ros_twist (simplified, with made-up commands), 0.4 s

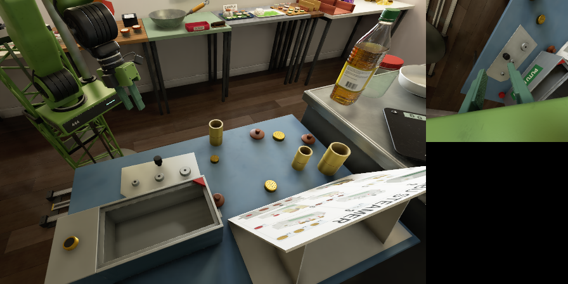R 648 -14 1123, 24 0 -97, 96 17 24, 41. Base. Camera 1141 -322 1508, -37 58 -72, 85 53 -1

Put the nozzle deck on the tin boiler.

twist: {linear: {x: 0.045, y: -0.030, z: -0.067}, angular: {x: 0.28, y: 0.07, z: -0.60}}
gripper: {position: 0.041}
cmd_vel: {linear: {x: 0.000, y: 0.000}, angular: {z: 0.000}}
